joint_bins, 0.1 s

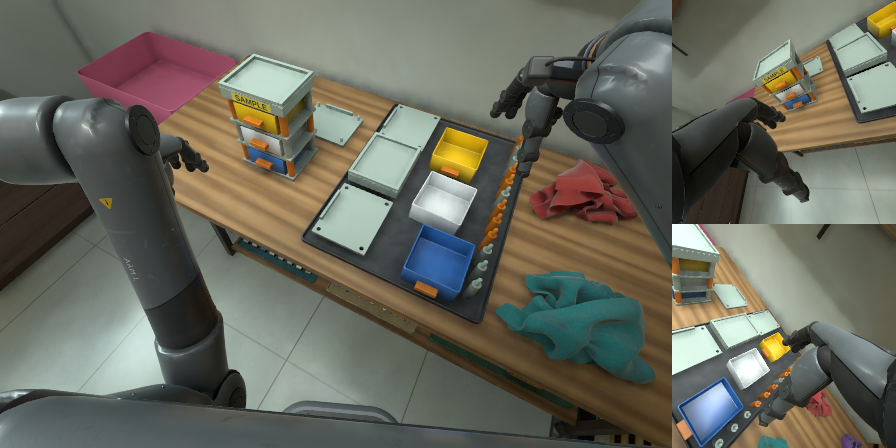R joints 28 50 -11 138 45 -107 49, 498 -215 328, 0 0 -100, 100 0 0, 96, tips 17 -13 122, 29 106 123, 6 107 125, -13 40 71. L joints 10 -9 5 144 -8 -115 -9, 427 269 244, 0 0 -100, -100 0 0, 96, tips 17 13 122, 29 -106 123, 6 -107 125, -18 -107 121. Torso joints 653. Base. Head 5 56. Camera 121 6 636, 56 5 -83, 8 -100 0

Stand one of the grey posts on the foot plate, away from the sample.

127 128 128 128 128 129 127 255 128 129 128 128 127 128 128 127 128 128 128 126 128 128 128 128 128 128 128 255 128 128 128 128 128 128 128 128 128 128 128 128 128 128 128 128 128 128
